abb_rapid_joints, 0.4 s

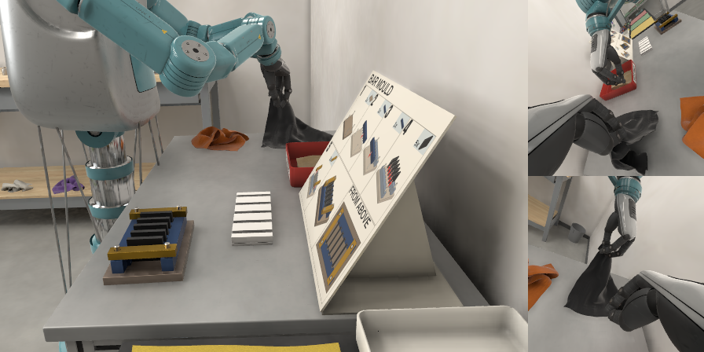R joints 53 13 -61 92 44 -68 8, 474 47 144, 0 0 -100, 57 82 0, 0, tips 13 45 122, 22 48 124, 3 50 125. L joints 38 48 -39 105 71 -67 -22, 463 207 148, 0 0 -100, -53 85 0, 0, tips 13 -48 120, 22 -47 123, 4 -54 125. Torso joints 372. Base. Camera 428 -1217 383, 0 94 -34, 100 -1 -3
T_ROB_R: MoveAbsJ [53.5,12.7,-61.1,92.0,44.2,-68.2,7.8], vmax, fine, tool0;
T_ROB_R: g_MoveTo 0.0;
T_ROB_R: Set_thumb [12.7,44.7,121.8];
T_ROB_R: Set_index [22.5,48.2,124.4];
T_ROB_R: Set_middle [3.1,49.8,124.7];
T_ROB_L: MoveAbsJ [38.4,47.9,-38.7,105.1,70.8,-66.6,-21.8], vmax, fine, tool0;
T_ROB_L: g_MoveTo 0.0;
T_ROB_L: Set_thumb [13.2,-48.1,120.0];
T_ROB_L: Set_index [21.8,-47.2,122.8];
T_ROB_L: Set_middle [4.2,-54.4,125.2];
Set_torso [371.5];
Set_base [0.0,0.0,0.0];

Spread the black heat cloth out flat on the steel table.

T_ROB_R: MoveAbsJ [53.9,12.8,-60.8,92.6,44.5,-69.1,8.2], vmax, fine, tool0;
T_ROB_R: Set_thumb [12.7,42.6,121.8];
T_ROB_R: Set_index [22.8,49.7,125.3];
T_ROB_R: Set_middle [2.6,51.5,125.6];
T_ROB_L: MoveAbsJ [39.0,47.8,-38.7,105.1,71.3,-67.2,-21.9], vmax, fine, tool0;
T_ROB_L: Set_thumb [18.6,-67.0,110.0];
T_ROB_L: Set_index [19.1,-34.0,115.5];
T_ROB_L: Set_middle [4.7,-43.4,119.6];
Set_base [0.0,-0.3,0.0];
